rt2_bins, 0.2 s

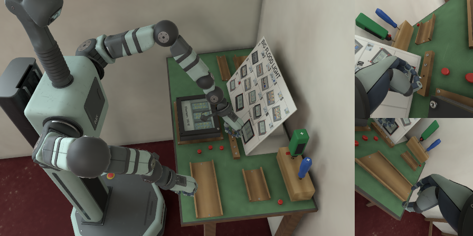R 445 -201 891, 0 1 -100, 99 12 0, 23, tips 12 14 104, 13 64 105, 5 37 62, -9 34 55. L 612 90 826, 0 0 -100, -87 50 0, 0, tips 15 -30 91, 16 -47 92, 6 -37 54, -9 -35 48. Base. Camera 536 -674 1869, -12 63 -77, 99 9 -8

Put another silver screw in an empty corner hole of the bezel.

0 128 128 128 128 128 128 181 128 128 128 128 128 128 128 128 128 128 128 128 117 154 137 127 129 128 255 128 128 128 128 128 128 128 128 128 128 128 128 128 128 128
